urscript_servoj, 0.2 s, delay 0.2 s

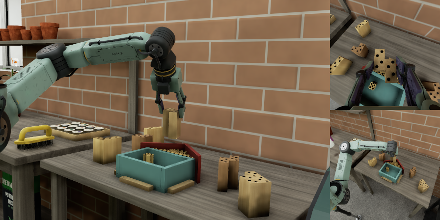R joints -36 115 76 103 -82 -102 84, 772 -92 206, 50 30 -81, 51 -86 0, 55. Torso joints 618. Base. Camera -19 -880 360, 69 71 -14, 72 -69 3
servoj([-0.6319, 2.0103, 1.3282, 1.7976, -1.4305, -1.7867, 1.4687])
rq_move(139)
set_torso([0.618])
set_base([0.000, 0.000, 0.0000])

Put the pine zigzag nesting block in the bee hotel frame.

servoj([-0.6422, 1.9793, 1.2084, 2.0378, -1.4829, -1.7609, 1.5036])
rq_move(156)
set_base([0.000, 0.000, 0.0002])
